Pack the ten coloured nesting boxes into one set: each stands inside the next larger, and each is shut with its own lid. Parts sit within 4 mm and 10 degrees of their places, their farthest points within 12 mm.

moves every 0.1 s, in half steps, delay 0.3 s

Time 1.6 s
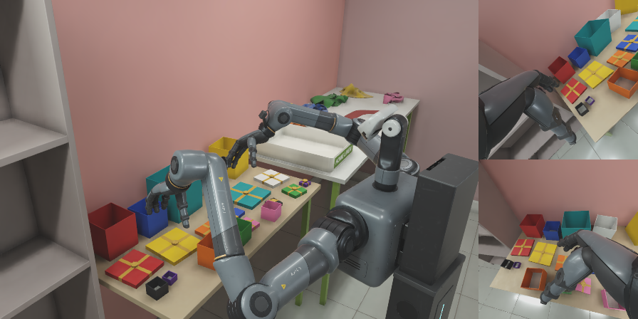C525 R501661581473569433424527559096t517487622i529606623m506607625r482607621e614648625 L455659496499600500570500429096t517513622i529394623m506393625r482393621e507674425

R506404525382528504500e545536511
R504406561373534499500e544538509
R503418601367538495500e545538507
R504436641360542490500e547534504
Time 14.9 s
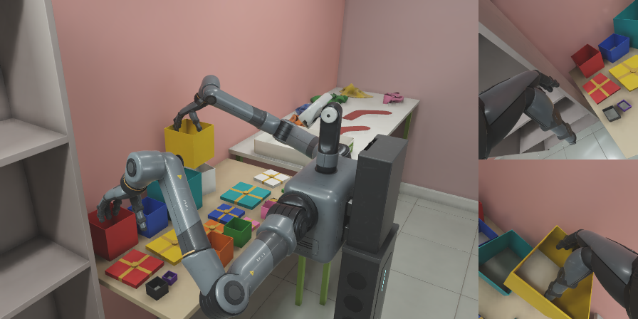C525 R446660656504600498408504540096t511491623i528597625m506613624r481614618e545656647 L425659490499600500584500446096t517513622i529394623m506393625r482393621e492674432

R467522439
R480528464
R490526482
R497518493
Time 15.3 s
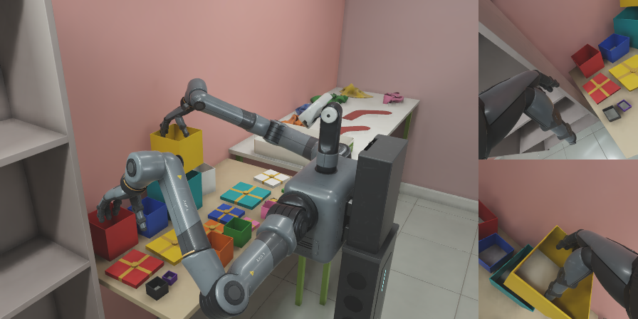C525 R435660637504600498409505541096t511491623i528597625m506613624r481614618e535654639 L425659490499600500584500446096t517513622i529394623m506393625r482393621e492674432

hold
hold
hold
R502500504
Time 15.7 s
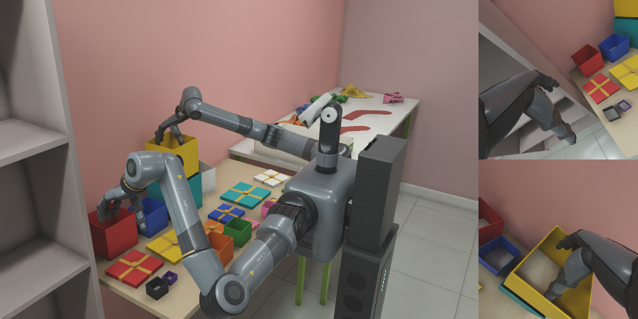C525 R432666632504600498409504541096t511491623i528597625m506613624r481614618e533657637 L425659490499600500584500446096t517513622i529394623m506393625r482393621e492674432

R501504506499498502500
R501510506
R502518501
R501530498e508512510
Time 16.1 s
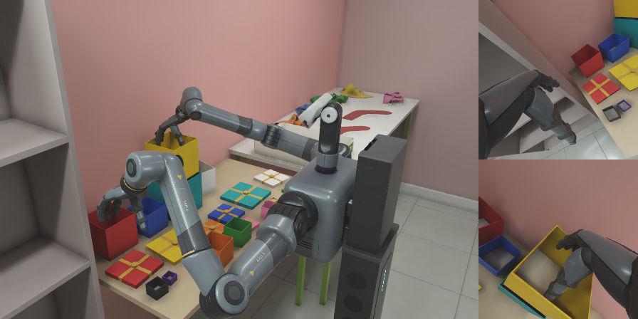C525 R432666632504600498409504541096t511491623i528597625m506613624r481614618e533657637 L425659490499600500584500446096t517513622i529394623m506393625r482393621e492674432

R501544498
R500562500
R501578503
R502586501
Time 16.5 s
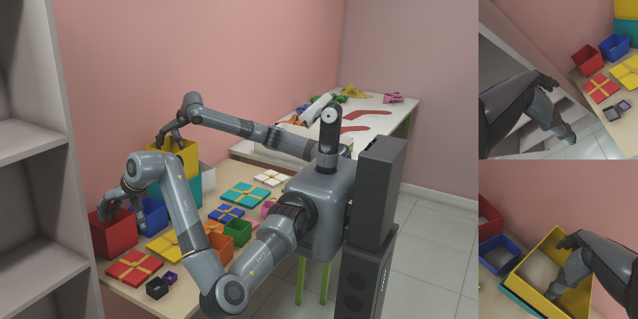C525 R432671633503600497409504540096t511491623i528597625m506613624r481614618e534659639 L425659490499600500584500446096t517513622i529394623m506393625r482393621e492674432

R502586501
R501586498
R501582498
R500564500
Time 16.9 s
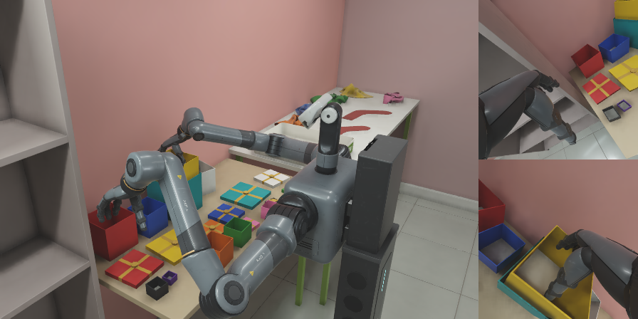C525 R432688633503600497409504540096t511491623i528597625m506613624r481614617e537668641 L425659490499600500584500446096t517513622i529394623m506393625r482393621e492674432

R500546500e508514503
R501528498
R502518501
R502508501
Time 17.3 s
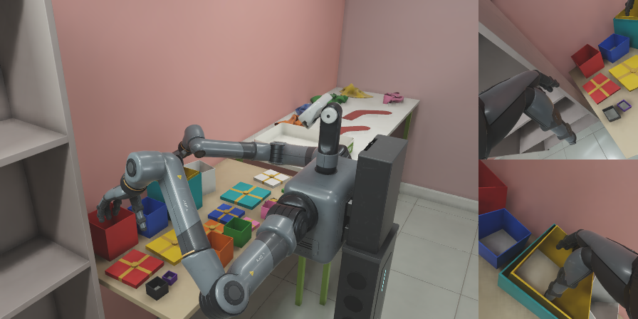C525 R432704633503600497409504540096t511491623i528597625m506613624r481614617e540677641 L425659490499600500584500446096t517513622i529394623m506393625r482393621e492674432

R500502500
hold
hold
Rt506502501m500491501r501489503
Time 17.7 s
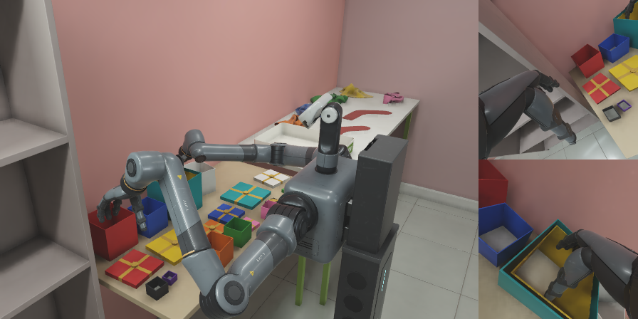C525 R432708633503600497409504540096t511492623i528597625m506613624r481614617e541678641 L425659490499600500584500446096t517513622i529394623m506393625r482393621e492674432

Rt506504501m500489501r501487504
Rr501487503
Rm500495500r501492501
Rm500496500
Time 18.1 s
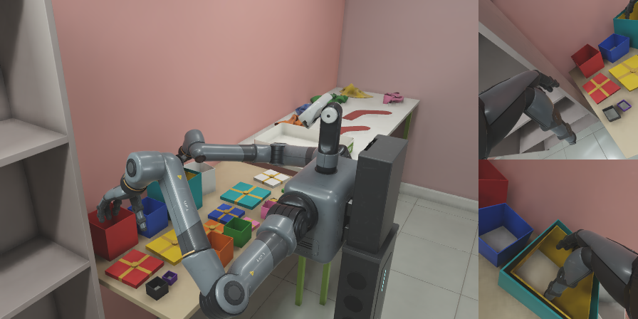C525 R432708633503600498409504540096t514491623i528597625m506610624r482610619e541678641 L425659490499600500584500446096t517513622i529394623m506393625r482393621e492674432

Rm500496500
Rt500502501i500497500m500499500
Rt500514503i499490501m500497500
Rt500499500i500501500m500499500
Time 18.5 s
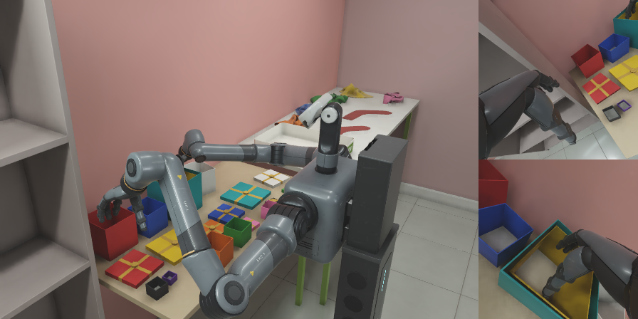C525 R432708633503600497409504540087t517495623i528597625m506601625r483599621e541678641 L425659490499600500584500446096t517513622i529394623m506393625r482393621e492674432

R500498500t500501500i500499500m500497500 L499500502t500498501i500502501m500503500r500503500
R502482501t500491498i501506499m500499500 L492508516500504500500t500496501i500504501m500505500r500505500
R506462506t501500500i500499500m500498500 L482516536500508500500m500505500r500505500
R517444518t500496499i500504500m500501500 L469526556500512500500t500496501i500505500m500505500r500505500
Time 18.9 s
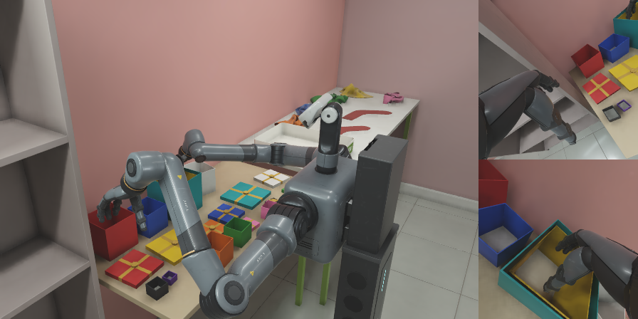C525 R432708633503600497409504540078t517501625i528594626m506598625r483598621e541678641 L425659490499600500584500446096t517513622i529394624m506393625r482393621e492674432

R530434528t500498499i500502500 L461534574498518499500t500494501i500503500m500501500
R546434543 L456538586498526499500t500489502i500505501m500501500
R556444554500502500500 L454538589500530500500t500499500i500501500m500501500
R560460559500510500500 L456536581502530501500
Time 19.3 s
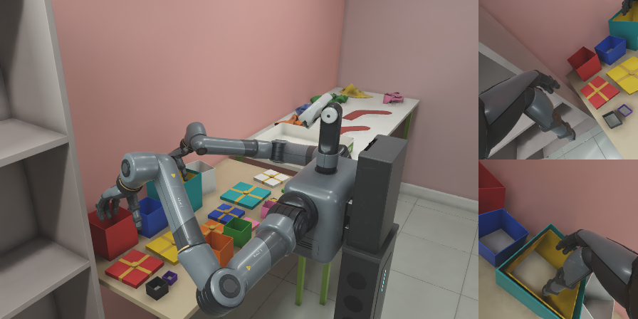C525 R435699635503600497409504540083t517497624i528597625m506597625r483598621e541676643 L420664499500600499580500440091t517508623i528400625m506399625r483400621e490671433

R559474556501516498500 L458532571502528501500
R561482557503520499500e550492529 L458534571500530500500i500499500m500501500e444518552
R565482562502524501500 L456536578500534500500
R569486567502528501500 L454540589500536500500
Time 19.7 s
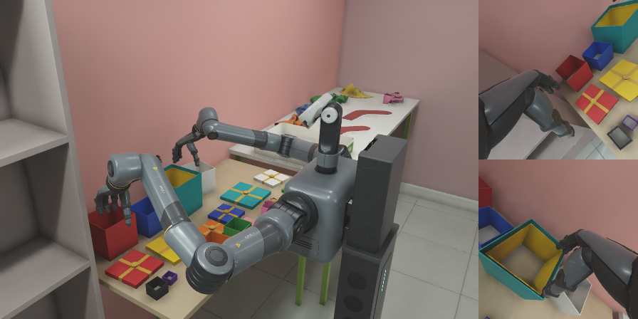C525 R447688646502600498411503545086t517496624i528597625m506598625r483598621e550672649 L411672517501600498565498424087t517504624i528402625m506400625r483401621e484658438

R571488571502530501500 L454540589500536500500
R573488569503526499500 L454542589499536502500
R574488567501522498500 L454544589499536502500
R566488560500516500500 L455548587499534502500
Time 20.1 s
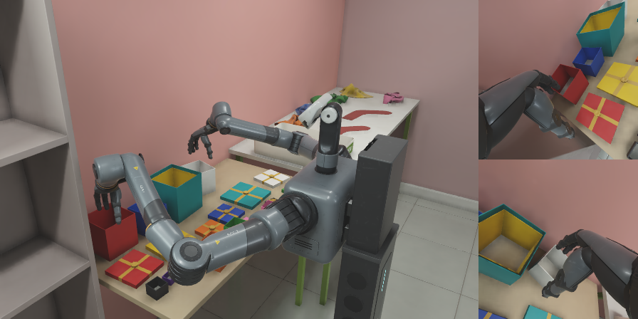C525 R461685659501600499420501560086t517495624i528597625m506598625r483598621e562672655 L401679533501600497545497411088t517505624i528401625m506401624r483401621e470665452

R554490553e552488511 L455550583500530500500
R543492541e547486508 L459552573500524500500
R531494529 L465552560499516502500
R520496517 L476546542499510502500
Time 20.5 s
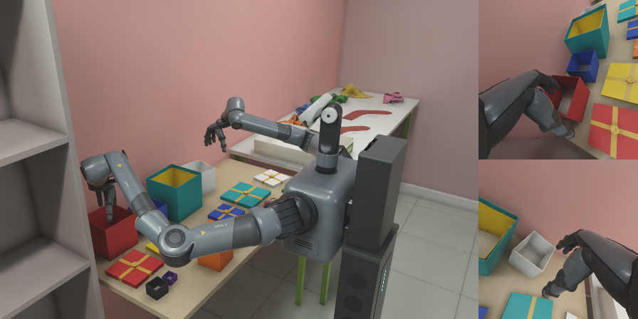C525 R476682673500600500430500571086t517495624i528597625m506598625r483598621e575671659 L392689552501600496520496402088t517505624i528401625m506401624r483401621e459670475

L485540524
R502498501 L492528509
L496512502502500501500
hold
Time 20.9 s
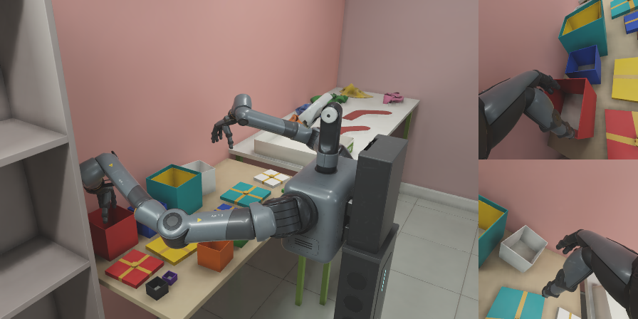C525 R482682679501600500430501571086t517495624i528597625m506598625r483598621e583669660 L386699564501600495509495400088t517505624i528401625m506401624r483401621e456670494

hold
hold
L503506502500502500500
L506512506
L506516506
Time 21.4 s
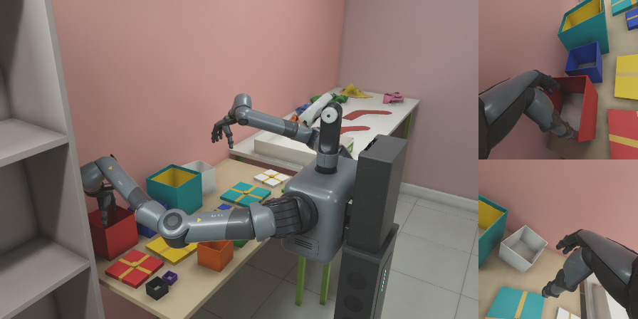C525 R482681679501600500430501571086t517495624i528597625m506598625r483598621e583669660 L385702565500600496509496400088t517505624i528401625m506401624r483401621e456671496

L502516504
L500522500
L500528500
L500528500
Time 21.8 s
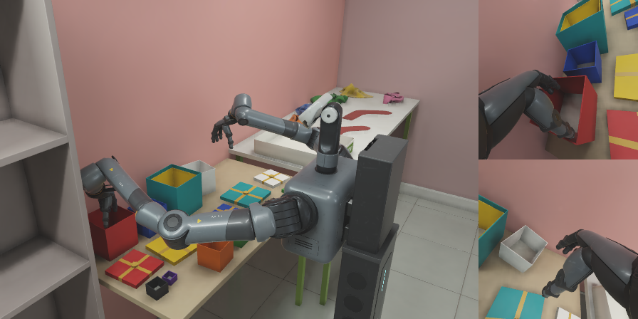C525 R481681679501600500430501571086t517495624i528597625m506598625r483598621e583669660 L385704566500600496508496400088t517505624i528401625m506401624r483401621e456672496

L500520500
hold
hold
hold
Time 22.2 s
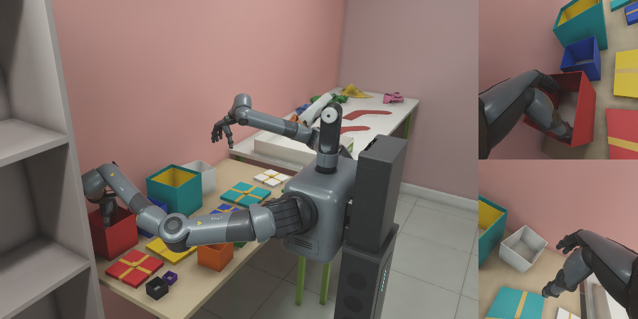C525 R481681679501600500430501571086t517495624i528597625m506598625r483598621e583669660 L385709566500600496508496400088t517505624i528401625m506401624r483401621e457675496

hold
L500500500t499505499i500502501m500494500r500497500
Lt499511497i501493498m500493499r499493498
Lt498513496m500493499r499493498
Lt498513495i501493498m500493499r499493498
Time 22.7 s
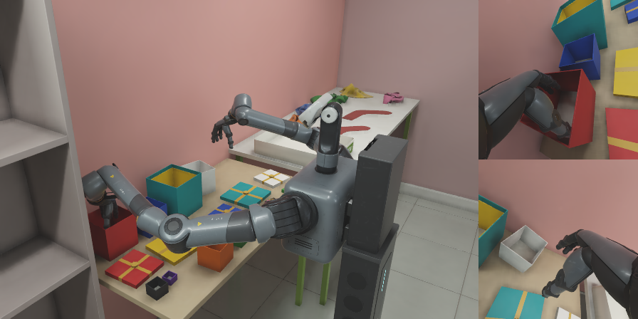C525 R482681679501600500430501571086t517495624i528597625m506598625r483598621e583669660 L385710566500600496508496400088t517506624i528401625m506401625r483401621e457675496

Lt499511495i501493498m500493499r499493498
Lt499508496i501493497m500493498r499493498
Lt499507496m500493498r499493497
Lt499509495i500496498m500493498r499493497
